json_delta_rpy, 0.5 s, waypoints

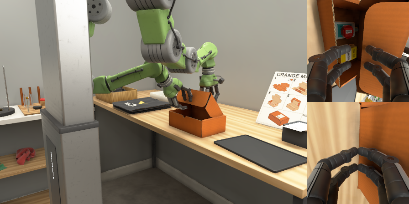R 593 56 944, 14 1 -99, -99 -6 -14, 0, tips 18 -6 145, 18 7 145, -18 5 145, -18 -7 146. L 453 84 960, 71 3 -70, 70 3 71, 25, tips 18 20 146, 18 -21 146, -18 -21 146, -18 20 146. Base. Camera -321 -813 1211, 54 82 -21, 83 -55 -1

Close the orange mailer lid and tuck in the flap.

{"right": {"position": {"x": -31.6, "y": -0.1, "z": -4.5}, "rotation": {"roll": -0.1, "pitch": 0.5, "yaw": 0.0}, "thumb": {"thumb_x": 0.0, "thumb_y": 2.3, "thumb_z": -1.0}, "index": {"index_x": 0.0, "index_y": -0.5, "index_z": -0.6}, "middle": {"middle_x": 0.0, "middle_y": -2.9, "middle_z": -0.7}, "ring": {"ring_x": 0.0, "ring_y": 3.9, "ring_z": -1.5}}, "left": {"position": {"x": -15.8, "y": 1.2, "z": -38.4}, "rotation": {"roll": 0.2, "pitch": 0.5, "yaw": 0.5}, "grip": 0.24, "thumb": {"thumb_x": 0.0, "thumb_y": 4.0, "thumb_z": 2.0}, "index": {"index_x": 0.0, "index_y": -1.5, "index_z": 0.3}, "middle": {"middle_x": 0.0, "middle_y": -1.5, "middle_z": 0.3}, "ring": {"ring_x": 0.0, "ring_y": 3.7, "ring_z": 1.1}}, "base": {"forward": 0.0, "left": -0.1, "turn_left": 0.0}}
